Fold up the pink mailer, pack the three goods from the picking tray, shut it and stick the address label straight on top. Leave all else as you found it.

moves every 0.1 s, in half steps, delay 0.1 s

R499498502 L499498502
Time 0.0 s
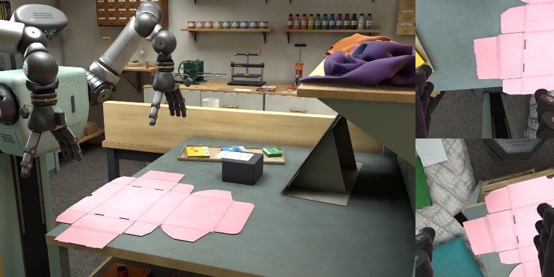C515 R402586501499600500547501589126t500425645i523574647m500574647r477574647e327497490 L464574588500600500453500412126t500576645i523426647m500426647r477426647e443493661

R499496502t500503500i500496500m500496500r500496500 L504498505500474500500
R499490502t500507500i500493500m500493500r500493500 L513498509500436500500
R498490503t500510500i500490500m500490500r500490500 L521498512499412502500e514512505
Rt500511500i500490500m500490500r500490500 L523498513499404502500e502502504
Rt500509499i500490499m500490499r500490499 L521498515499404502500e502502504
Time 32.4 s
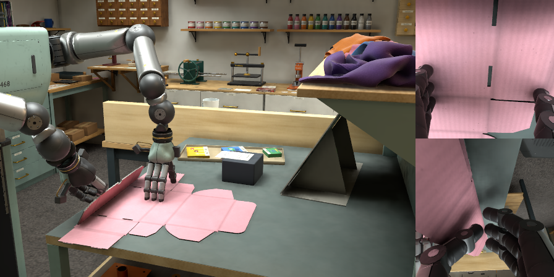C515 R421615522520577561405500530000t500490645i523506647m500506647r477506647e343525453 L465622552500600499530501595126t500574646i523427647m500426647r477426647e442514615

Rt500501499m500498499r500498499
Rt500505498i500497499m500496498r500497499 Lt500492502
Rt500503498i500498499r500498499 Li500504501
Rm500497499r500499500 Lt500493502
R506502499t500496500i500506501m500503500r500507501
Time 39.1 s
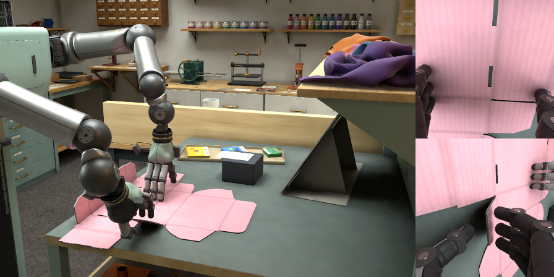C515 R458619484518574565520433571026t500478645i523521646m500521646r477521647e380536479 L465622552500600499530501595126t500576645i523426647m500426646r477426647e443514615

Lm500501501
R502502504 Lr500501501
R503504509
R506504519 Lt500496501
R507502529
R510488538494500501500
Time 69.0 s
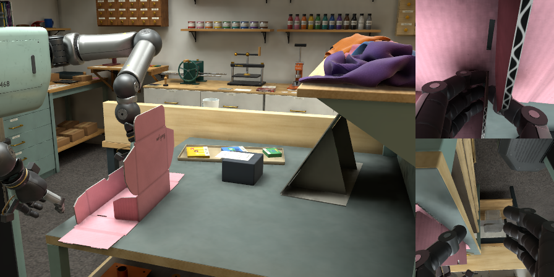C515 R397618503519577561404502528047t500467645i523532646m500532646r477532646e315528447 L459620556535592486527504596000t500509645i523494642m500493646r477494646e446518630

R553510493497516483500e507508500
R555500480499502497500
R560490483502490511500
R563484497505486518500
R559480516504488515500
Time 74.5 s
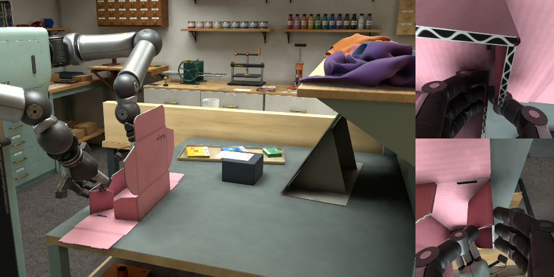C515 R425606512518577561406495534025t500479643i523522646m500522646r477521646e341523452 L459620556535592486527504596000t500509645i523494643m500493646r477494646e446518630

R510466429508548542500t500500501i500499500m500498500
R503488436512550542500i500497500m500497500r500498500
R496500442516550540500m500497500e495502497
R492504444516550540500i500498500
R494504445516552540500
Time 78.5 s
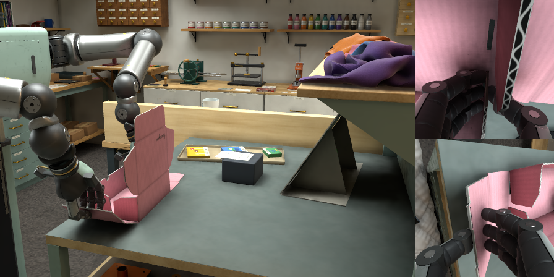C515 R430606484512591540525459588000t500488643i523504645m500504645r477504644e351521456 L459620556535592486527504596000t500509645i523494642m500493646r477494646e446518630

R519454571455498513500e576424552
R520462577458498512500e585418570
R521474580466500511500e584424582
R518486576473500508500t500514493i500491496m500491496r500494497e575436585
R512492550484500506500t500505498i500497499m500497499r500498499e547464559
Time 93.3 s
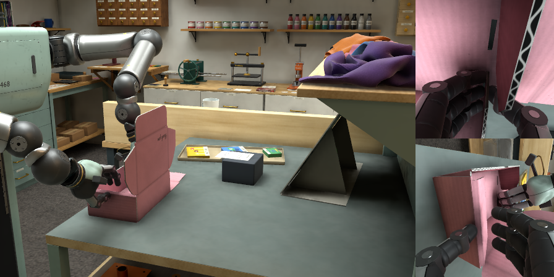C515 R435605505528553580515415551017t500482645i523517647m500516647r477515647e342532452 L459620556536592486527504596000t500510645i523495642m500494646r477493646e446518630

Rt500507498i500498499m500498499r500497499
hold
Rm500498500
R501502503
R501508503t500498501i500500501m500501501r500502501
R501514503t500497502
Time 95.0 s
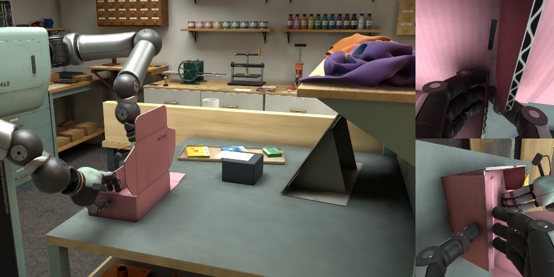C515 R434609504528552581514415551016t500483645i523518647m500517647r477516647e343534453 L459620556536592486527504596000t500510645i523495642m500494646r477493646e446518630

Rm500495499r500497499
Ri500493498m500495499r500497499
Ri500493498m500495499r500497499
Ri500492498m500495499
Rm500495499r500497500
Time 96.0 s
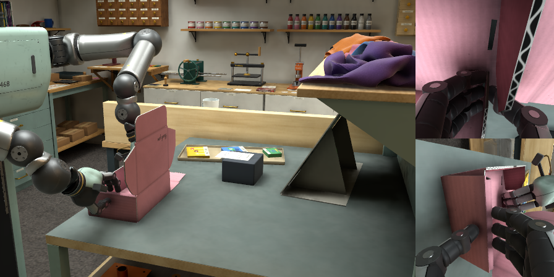C515 R435610504528552581513415550015t500483645i523517647m500516647r477516647e343534453 L459620556536592486527504596000t500510645i523495642m500494646r477493646e446518630

hold
Rt500500501i500490497m500493498
Ri500489497
Rm500492498
R500516500
Ri500488496r500495498
Rr500494498
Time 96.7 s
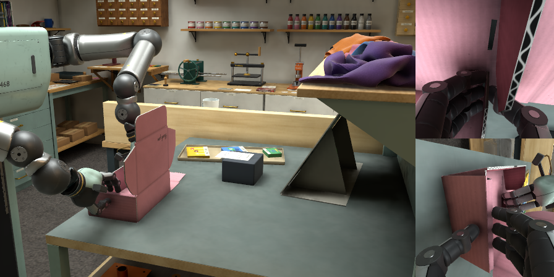C515 R435610504528552581513415550015t500484645i523517647m500517647r477516647e343534453 L459620556536592486527504596000t500510645i523495642m500494646r477493646e446518630

Ri500487496m500491497
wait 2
R499504502t500496500i500489496m500493497r500497498
R499492502t500494500i500491496m500495497r500499498
R502484504494502501500t500494499i500493496m500497497
R505478503490504500500t500496499m500499499r500503500
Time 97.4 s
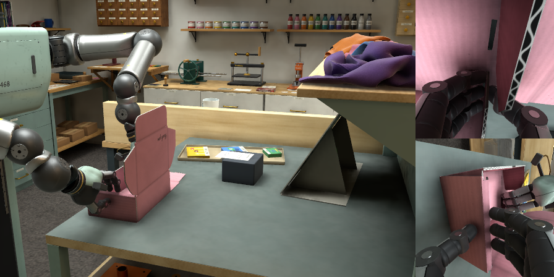C515 R435608505528554580515416552017t500478645i523512645m500513645r477514645e342533453 L459620556536592486527504596000t500510645i523495642m500494646r477493646e446518630

R517482504477508499500i500498499m500503501r500504502
R525494505462510498500t500500499i500506502m500506502r500504501e512460503
R530498506453512497500t500502500i500509503m500506502r500503501e520454506
R530498506452514499500e526456511
R530500506452514499500t500502501
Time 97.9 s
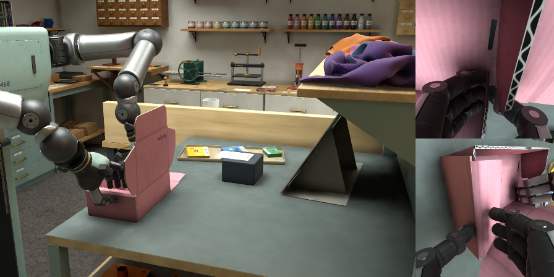C515 R441606504535576555520437575023t500478644i523517646m500518646r477519646e345523453 L459620556536592486527504596000t500510645i523495642m500494646r477493646e446518630

R527502506455512498500t500499500i500500501m500499500r500499500
R520500506460508502500t500502500i500500501m500499500
R508504506464504507500t500505498i500498499m500498499r500498499
R501508506467502509500t500504499i500499500m500499500r500499500
R501510506467500509500t500501500i500501500m500502500r500502500
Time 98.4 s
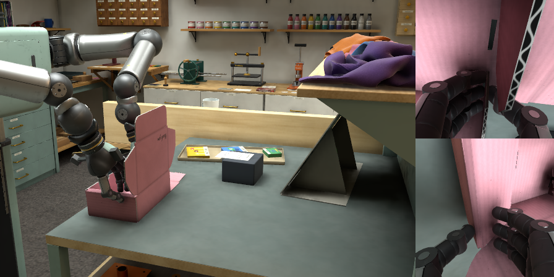C515 R445607504535591523526467591020t500479644i523518646m500517646r477517646e356515459 L459620556536592486527504596000t500510645i523495642m500494646r477493646e446518630

R503516509468500507500t500498501i500503501m500504501r500504501
R504522512471500507500i500503500
R502526511475502505500t500496500i500504500m500504500r500504500
R503528509478502504500t500497500r500502500
R502530508483502503500t500497500m500502500
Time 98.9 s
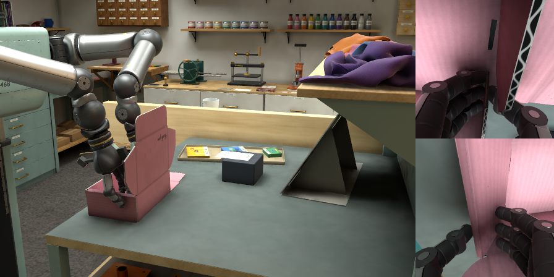C515 R445613506530595499527492596028t500476645i523523647m500522646r477522647e369512469 L459620556536592486527504596000t500510645i523495642m500494646r477493646e446518630

R503530507490504500500e527504524
R502528504491504499500e524506521
R503526502493504500500m500499500r500498500
R503518499494502501500t500501500m500495500r500495500
R501506496
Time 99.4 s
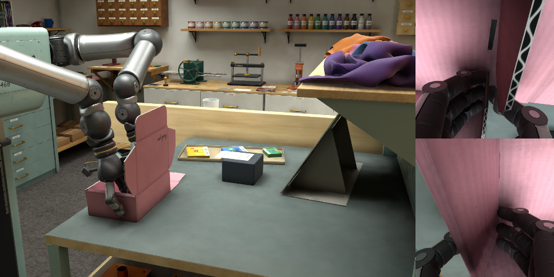C515 R446620507529595491530500595030t500474645i523524647m500522647r477521647e374514473 L459620556536592486527504596000t500510645i523495642m500494646r477493646e446518630

R498502496m500500501r500495500
R499500494m500501500r500495500
R499500494t500501500i500499500m500498500r500499500
R499500494t500511497i500494499m500493498r500495498
R499500494t500520493i500489497m500488496r500489496
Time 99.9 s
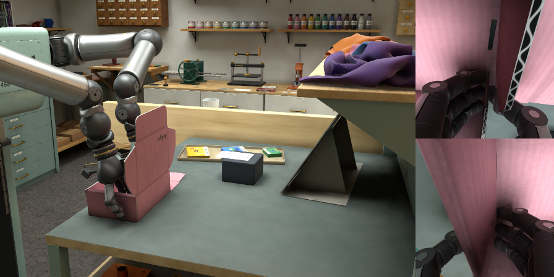C515 R445620505529595491530500595026t500476645i523523647m500520647r477518647e374514473 L459620556536592486527504596000t500510645i523495642m500494646r477493646e446518630

Rt500526488i500486495m500485494r500486494
R499500497t500519491i500490496
Rt500517493i500491498m500489497r500488496
Rt500514494r500488496
hold
R501496506t500516493i500494498m500490497r500487496
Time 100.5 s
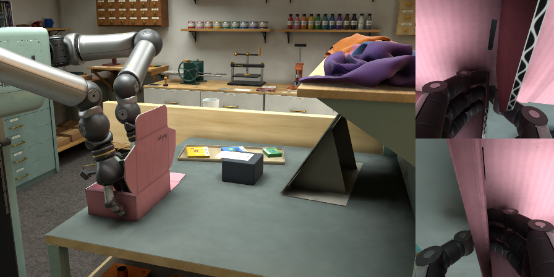C515 R445620504529595490530500595004t500489641i523511644m500510645r477510645e373514472 L459620556536592486527504596000t500510645i523495642m500494646r477493646e446518630

R502494504i500494498
R501494503t500517492i500493498
R501494503t500518491i500493497m500490496r500487494
hold
hold
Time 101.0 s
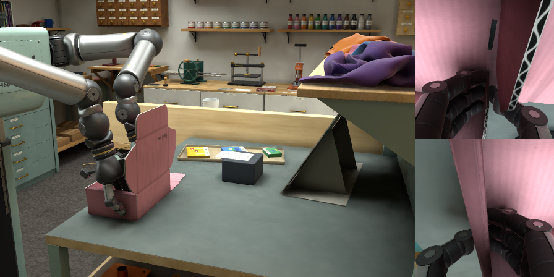C515 R445619504529595491530500595004t500489642i523510644m500510645r477510646e373514472 L459620556536592486527504596000t500510645i523495642m500494646r477494646e446518630

hold
hold
R500498500i500492496m500489496r500486494
R501496498
hold
R501498498500502500500
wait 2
R499502497
R499506497
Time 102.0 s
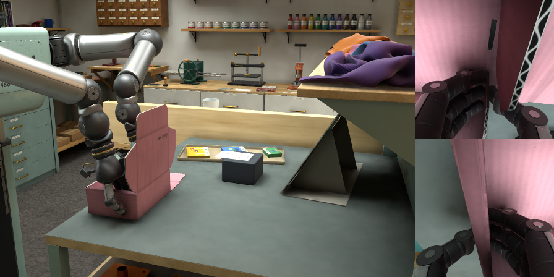C515 R445619504529595491530500595004t500489642i523510644m500510646r477510646e373514472 L459620556536592486527504596000t500510645i523495642m500494646r477493646e446518630

R499508497
R499508497t500513494i500493497m500492497r500489495
Rt500504498i500498499m500497499r500496499
R501500503t500499500i500501500m500501500r500501500
hold
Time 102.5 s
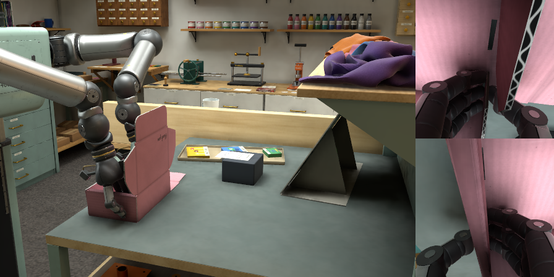C515 R445620504529595491530500595006t500488642i523511644m500511646r477511647e373515472 L459620556536592486527504596000t500510645i523495642m500494646r477493646e446518630

R501500506i500501500m500501500r500501500
R502500508t500500499i500501500m500501500r500501500
R503500509t500498500i500503500m500503500r500503500
R503500509t500493501i500507501m500510500r500509500
R502500508t500490501i500510501m500512500r500510500
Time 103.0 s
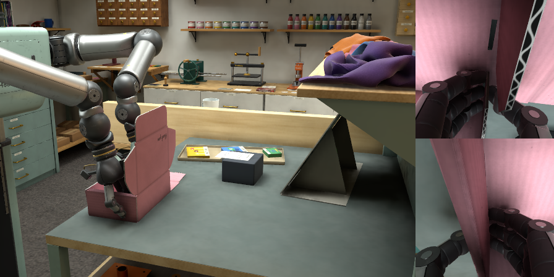C515 R445620505529595491531500595015t500482643i523515645m500515646r477515647e374515473 L459620556536592486527504596000t500510645i523495642m500494646r477493646e446518630

R502500508t500489501i500510502m500508500
R503500507t500490501i500509501r500504500
R501500506t500497501i500506501
R501500506t500502501i500504501
Ri500500501m500499501
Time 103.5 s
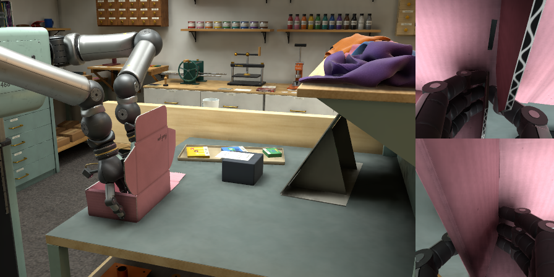C515 R446620507529595491531500595033t500473645i523527647m500523646r477522647e374515473 L459620556536592486527504596000t500510645i523495642m500494646r477493646e446518630

Ri500497500
Rt500499500m500501500
Rt500503499m500499499r500498499
Rt500508498i500496499m500496499r500496499
Rt500512497i500495499m500494499r500495499
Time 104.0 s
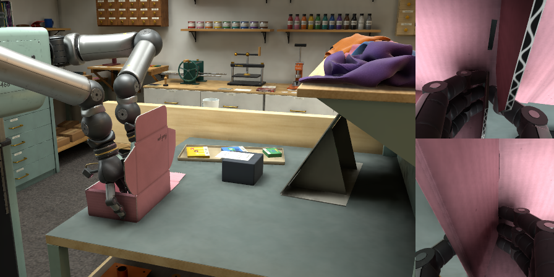C515 R446620507529595491531500595030t500475645i523525647m500523646r477521646e375515473 L459620556536592486527504596000t500510645i523495642m500494646r477493646e446518630

Rt500510497m500495499
Rt500508498i500496499
Rt500504499i500499500m500499500
Rt500503499r500501500
hold
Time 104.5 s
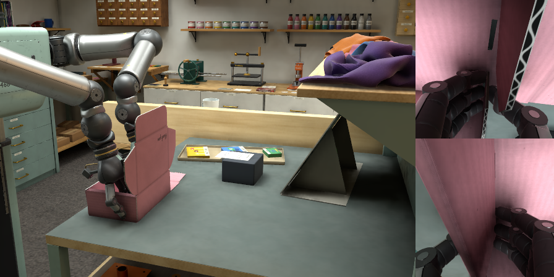C515 R446620506529595490531500595025t500477644i523522646m500520646r477518646e374515473 L459620556536592486527504596000t500510645i523495642m500494646r477493646e446518630

R501498503t500511496i500496498m500496498r500496499
Rt500520492i500491497m500491497r500491497
R500498500t500525489i500488496m500488496r500489496
R500498500t500522490m500491497
Rt500521491i500493498m500492498r500492498
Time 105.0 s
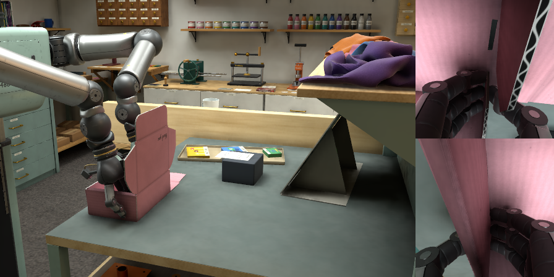C515 R445620505529595490531501595007t500487641i523512643m500511643r477511643e374515473 L459620556536592486527504596000t500510645i523495642m500494645r477494646e446518630

R502496508t500517493i500495499r500492498
R502496508m500495499
R503498507t500517493i500495500m500494499r500491498
R501498506i500495498m500493498r500491497
R502498504t500518492i500494498r500490497
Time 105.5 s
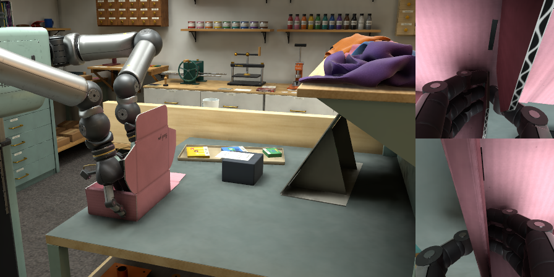C515 R445620504529595490531500595004t500488642i523510644m500510644r477510645e373515472 L459620556536592486527504596000t500510645i523495642m500494645r477494646e446518630

R502498504i500493497m500492497r500489495
Rt500518491
Ri500492497
Rr500488496
R502496504
R501494503
R501494503
R501494503i500491496
hold
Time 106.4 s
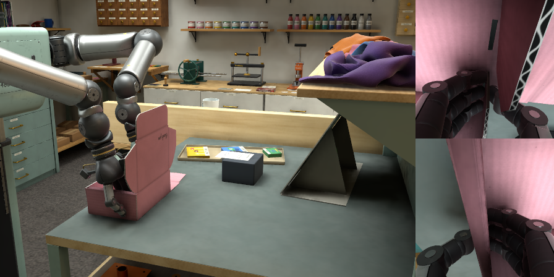C515 R445619504529595491530500595004t500488643i523510644m500510644r477510645e373514472 L459620556536592486527504596000t500510645i523495642m500494645r477494646e446518630

hold
L500522507
hold
R500498500
R499496497t500518492i500490495m500492498r500487494
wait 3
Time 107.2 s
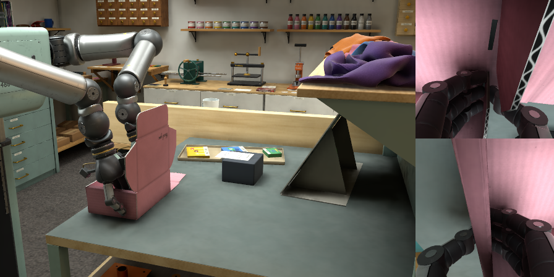C515 R445619504530595491530500595004t500489643i523510644m500510645r477510645e372514471 L459620556536592486527504596000t500510645i523495642m500494645r477494646e446518630

L501516506t500489495i500503501m500503499r500505498
L503512507504502498500t500496498i500501500m500501499r500502499
L504506505t500501500i500501500m500499500r500499500
Rt500517492i500488495 L504502505501500498500i500500499
L502496504t500501500i500499500m500499500r500499500
L501486503t500501500
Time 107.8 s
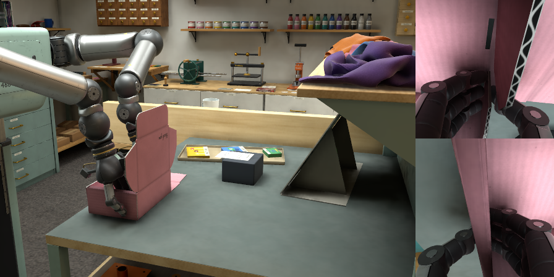C515 R445619504529595491530500595004t500489643i523510644m500510645r477510645e372514471 L460619556535593487527503596002t500512645i523494642m500492646r477491647e446517630

L494458501500500500500t500503500i500497501m500497500r500499500
L488432504t500499500i500494504m500500501r500501500
Ri500488493 L479424502501500503500t500499500i500497504m500503501
Rt500519491i500487493m500491497r500486494 L466432501498500506500t500499500
L441448498495500514500i500503501m500505500
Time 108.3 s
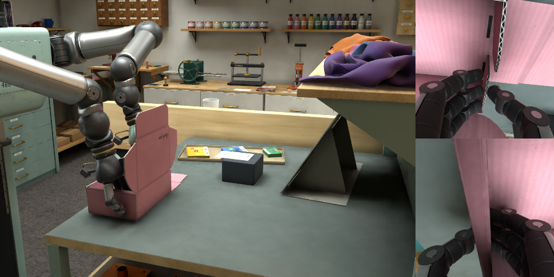C515 R445619504529595491531500595004t500488644i523510644m500510645r477510645e372514471 L456604556533593486528505596002t500512645i523489646m500493647r477491647e445509633

L417464497494500520500i500505500e498482511
L406482499495502518500i500505500e497490498
L403498499496502509500t500499500i500501500r500501500e496486485
L405506500495500507500t500489496i500504498m500505498r500506498e490478472
L408508503497500505500t500480490i500508495m500510495r500511495e491482467
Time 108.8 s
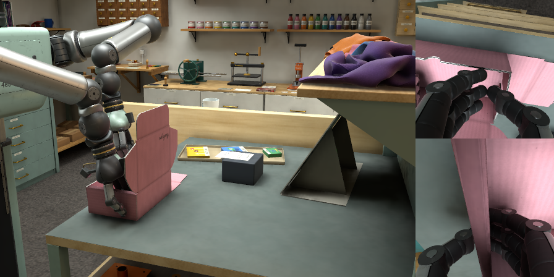C515 R445619504529595490531500595004t500488644i523510644m500510646r477509645e372514471 L432600556522596481527512595000t500511645i523494646m500496647r477493647e444503631

L425524507499500504500t500474485i500512494m500514493r500514493
Rt500518492i500486493 L448540505t500482490i500507497m500512494r500508496
L475550505t500492495i500500501m500509496r500500501
L496546502t500500499i500494503m500507497r500494504
L502528501t500505501i500492504m500504498r500492504
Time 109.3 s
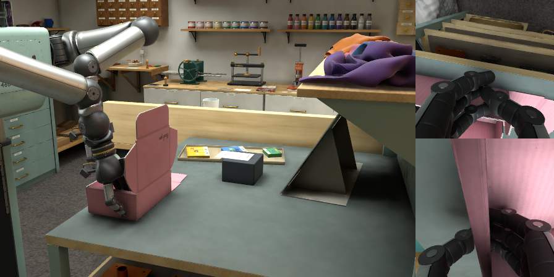C515 R445619504529595491531500595004t500488644i523509644m500510646r477509645e372514471 L420610557520596481527513595000t500505643i523501643m500492647r477501643e444509624

Lm500503499
Lm500503499
hold
Ri500485492m500492497 L499500502t500495498i500501499m500505498r500501499
Lt500486493i500506497m500510496r500506497
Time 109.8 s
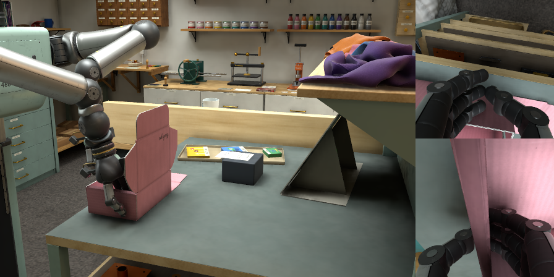C515 R445619504529595490531500595004t500488644i523509644m500510646r477509646e372514471 L420611557520596481527513595000t500509643i523495646m500494647r477496645e444510624

L505498503500502500500t500483491i500508496m500511495r500508496
L514496505498504499500t500491496i500503499m500507497r500503499
L518496505497504501500t500499500i500497502m500504498r500497502
L519496504t500505501i500493503m500503499r500493503
L517496500500502500500t500504501
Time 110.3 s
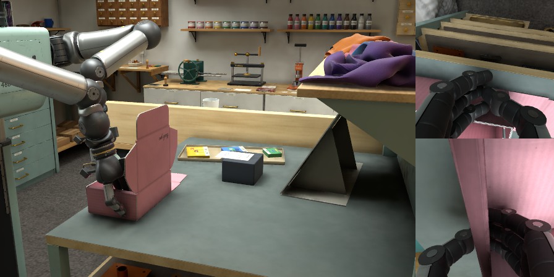C515 R445619504529595490531500595004t500488644i523509644m500510646r477509646e372514471 L424611558519596480529514595000t500506643i523498645m500492647r477499644e445510629

L512496496
L507496497r500498501
Lt500492496i500504498m500507497r500503499
R498498503 Lt500483491i500509496m500512495r500507497
Ri500484491 Lt500481489i500510495m500513494r500508496
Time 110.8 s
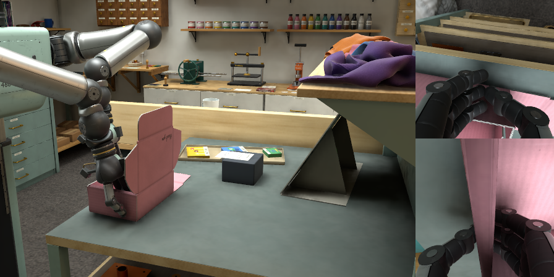C515 R445619504529595491531500595004t500488644i523510644m500509646r477508645e372514471 L426610557519596480530514594000t500506642i523498644m500494647r477499644e445510629

Lt500489495i500504499m500509496r500503499
Lt500498499i500497502m500507497r500497502
Lt500505502i500492504m500504499r500493504
Lt500506502i500492503m500503499r500493503
Li500495502
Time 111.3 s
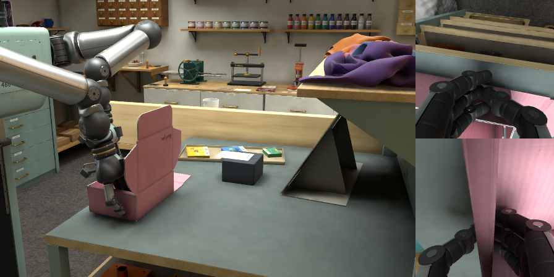C515 R445619504529595490531500595004t500488644i523510644m500509646r477508645e372514471 L426610557519596480530514594000t500507642i523497645m500493648r477499645e445510629

L499498502
Lt500497498i500501499m500504498r500499500
Lt500488494i500506497m500509496r500505498
L497498501t500480488i500511495m500514494r500509496
Lt500486492i500507497m500511495r500506497
Rt500517492i500483490m500493498 Lt500495497i500501500m500507497r500501500
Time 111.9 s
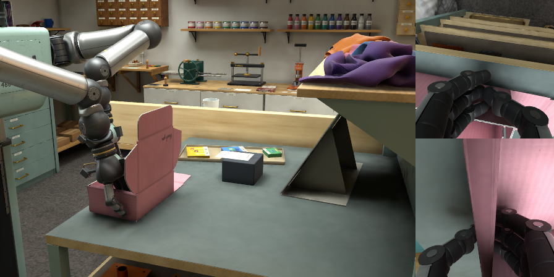C515 R445619504529595491531500595004t500488644i523510644m500509646r477508645e372514471 L426610557519596480530514594000t500503640i523502643m500493647r477503643e445510629

R500502500500504500500 Lt500503501i500494503m500505498r500494503
R499506497500510500500 Lt500507503i500491504m500502499r500492504
R499508497500514500500 Lt500506502i500493503r500493503
R500506500500514500500 L499498502
Lt500498499i500501500m500504499r500500499
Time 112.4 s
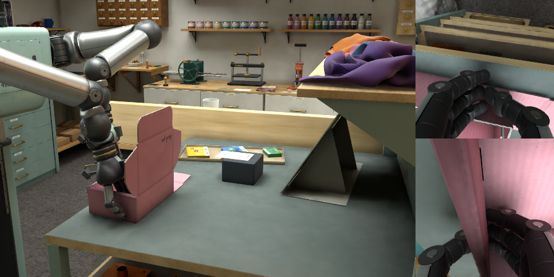C515 R446620503528595488538500592004t500488644i523509643m500509646r477509646e374515473 L426610557519596480530514594000t500508642i523495646m500493647r477497646e445510629

R498502499500502500500t500513495i500488494m500495498r500489495 Lt500488494i500506497m500509496r500506497
R499502502t500505498i500496498m500498499r500496498 Lt500505502i500501501m500500501r500500501
R499500504t500499500i500501500m500501500r500501500 Lt500505503
R501500506
R502500508i500501500m500501500r500501500 Lt500502502m500501500
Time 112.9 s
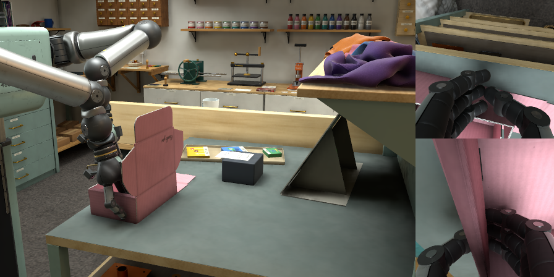C515 R446621504528595487540500592007t500486645i523510643m500510646r477510646e374516473 L426610557519596480530514594000t500511643i523496646m500493648r477497646e445510629

R502498508t500500499i500501500m500501500r500501500 Lt500500501m500501499
R500498507t500498500i500503500m500503500r500503500 Lt500498500m500501499
R500498507t500495500i500508501m500509500r500508500 Lt500497500m500501499
R500498507t500494500i500511502m500510500r500508500 Lt500497500
Rt500494500i500512503m500507500r500506501 Lt500497500m500501500
